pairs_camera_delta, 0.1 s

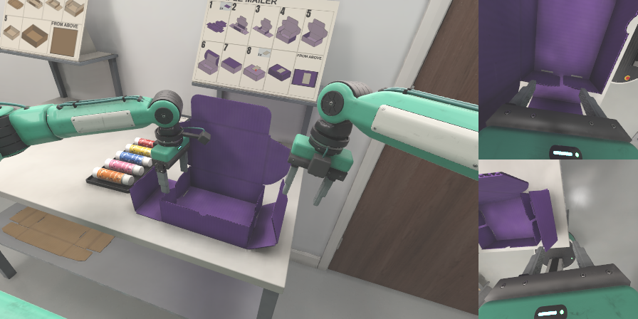R 136 74 524, -22 82 53, 94 33 -13, 58. L -182 52 686, -5 82 57, -32 52 -79, 90. Base. Camera 521, 7 -83 -55

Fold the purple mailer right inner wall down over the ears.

R: position x=+29 y=+37 z=+9 rotation rx=-0.8 ry=-5.1 rz=+6.7 | L: position x=-2 y=+11 z=+6 rotation rx=-0.7 ry=-0.5 rz=+0.5 grip=+1 | base forward=+0 left=+0 turn_left=+0.0
